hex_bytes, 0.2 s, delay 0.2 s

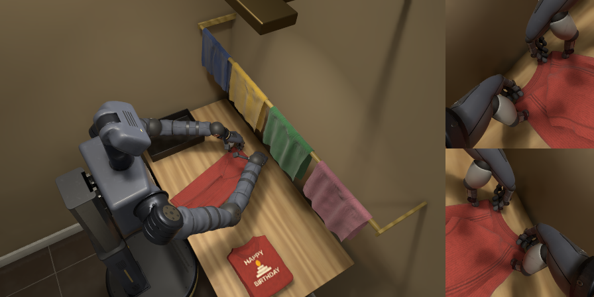R 226 1426 937, 0 100 0, 35 0 94, 34, tips 15 23 124, 21 71 125, 4 72 125, -13 72 122, -28 74 109. L 126 1426 1040, 0 100 0, -94 0 -34, 33, tips 15 -23 124, 21 -71 126, 4 -71 125, -13 -72 122, -28 -74 109. Base. Camera 2248, 3 81 59, 100 -4 0

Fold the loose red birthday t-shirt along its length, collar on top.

7FE7FB800800800800A65800800800800800800800800800800800800800800800800800800800800800A4A800800800800800800800800800800800800800800800800800800
